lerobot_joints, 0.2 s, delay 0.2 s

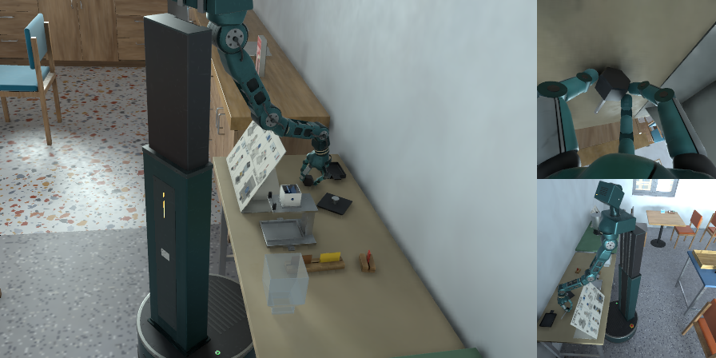R joints 18 23 51 -1 -55 -141, 489 -76 38, -10 43 -90, -59 70 40, 36, tips 0 -54 153, 10 6 153, -11 6 153. Torso joints 784. Base. Camera -1016 -1158 1114, 65 56 -51, 68 -73 8
{"j1.pos": 17.9, "j2.pos": 23.2, "j3.pos": 51.0, "j4.pos": -1.5, "j5.pos": -55.0, "j6.pos": -141.1, "grip.pos": 25, "thumb_x.pos": 0.0, "thumb_y.pos": -54.5, "thumb_z.pos": 152.8, "index_x.pos": 10.3, "index_y.pos": 5.9, "index_z.pos": 152.5, "middle_x.pos": -11.3, "middle_y.pos": 6.5, "middle_z.pos": 152.6, "t1.pos": 783.8, "forward.pos": 0.0, "left.pos": 0.0, "turn_left.pos": 0.0}

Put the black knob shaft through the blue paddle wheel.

{"j1.pos": 18.0, "j2.pos": 23.4, "j3.pos": 50.7, "j4.pos": -1.3, "j5.pos": -55.0, "j6.pos": -141.3, "grip.pos": 8, "thumb_x.pos": 0.0, "thumb_y.pos": -34.2, "thumb_z.pos": 151.5, "index_x.pos": -5.8, "index_y.pos": -3.0, "index_z.pos": 143.7, "middle_x.pos": 4.7, "middle_y.pos": -3.2, "middle_z.pos": 144.6, "t1.pos": 783.8, "forward.pos": 0.2, "left.pos": 0.0, "turn_left.pos": 0.0}
